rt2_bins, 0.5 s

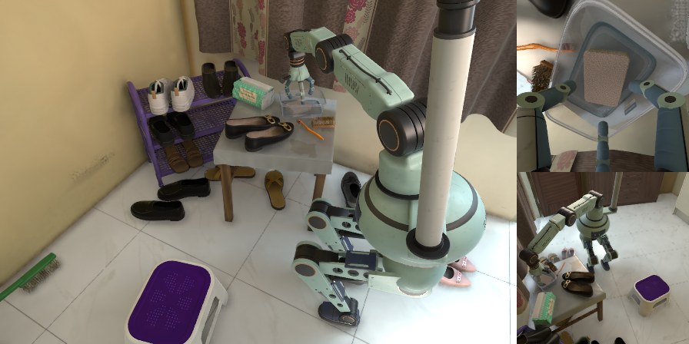R 373 -559 546, -21 1 -98, 39 -92 -9, 87, tips 0 -51 146, 44 26 147, -44 26 146. Camera 109 763 1348, 24 -68 -69, -94 -34 1

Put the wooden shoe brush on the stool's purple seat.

0 106 137 173 130 100 143 131 128 136 128 122 124 128 134 124 128
